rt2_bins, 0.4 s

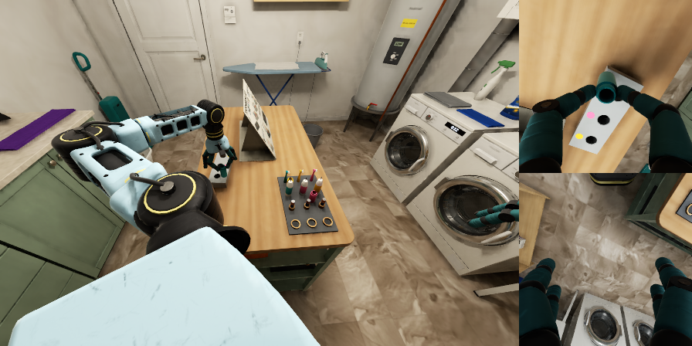R 565 -71 286, 0 0 -100, 0 100 0, 112, tips 19 -66 131, 19 66 131, -19 66 131, -19 -66 131. L 231 595 118, 0 -1 -100, -99 13 0, 21, tips 19 20 131, 19 -18 131, -19 -63 131, -19 63 131. Base. Head 59 45. Camera 95 72 596, 36 60 -71, 86 -52 0

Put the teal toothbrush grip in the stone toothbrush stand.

0 128 128 128 128 128 128 0 128 128 128 128 128 128 128 128 128 128 128 128 117 154 119 128 128 127 240 128 128 128 128 128 128 128 128 128 128 128 128 128 128 128 128 128
